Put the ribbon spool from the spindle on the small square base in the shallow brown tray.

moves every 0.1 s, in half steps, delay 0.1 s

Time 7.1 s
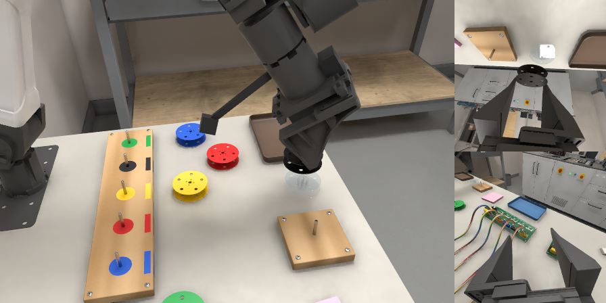C537 R501572213572535560568482429075 L528584361550587495504503600052

L477516664500454502500
L478534649500458504500
L482542623500464504500
L485548597500470504500
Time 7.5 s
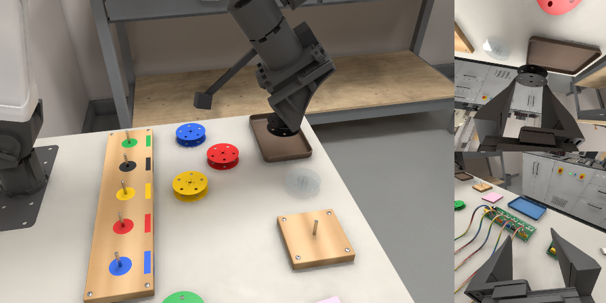C537 R501572213572535560568482429075 L524586383549587506484503599052

L490554569500478504500
L492554547500484504500
L495544528500488502500
hold
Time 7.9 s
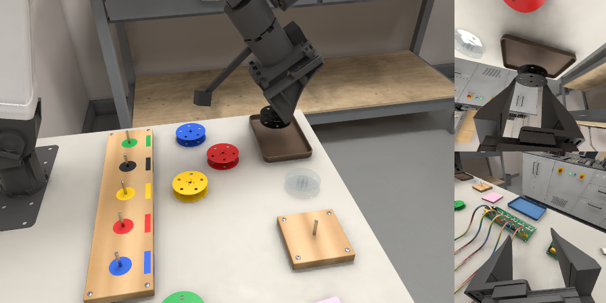C537 R501572213572535560568482429075 L522591391547588509476503597052

L501522512
L503518510500494500500
L501516510
hold
